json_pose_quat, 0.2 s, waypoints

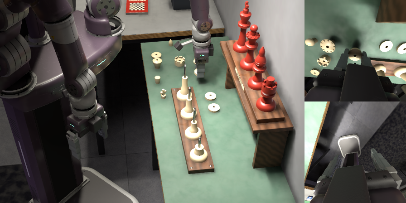R 315 -151 202, 0 0 -100, 0 -100 0, 94. L 259 477 51, 0 1 -100, 66 -75 -1, 41. Base. Camera 1049 -726 1163, -49 57 -66, 77 64 -2
{"right": {"position": [0.315, -0.151, 0.202], "rotation": [0.001, 1.000, 0.000, -0.001], "gripper": 0.094}, "left": {"position": [0.259, 0.477, 0.051], "rotation": [0.004, -0.936, -0.353, -0.004], "gripper": 0.041}, "base": [0.000, 0.000, 0.000]}

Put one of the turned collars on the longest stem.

{"right": {"rotation": [0.000, 1.000, 0.000, -0.001]}, "left": {"position": [0.261, 0.465, 0.103], "rotation": [0.004, -0.934, -0.357, -0.003], "gripper": 0.035}}
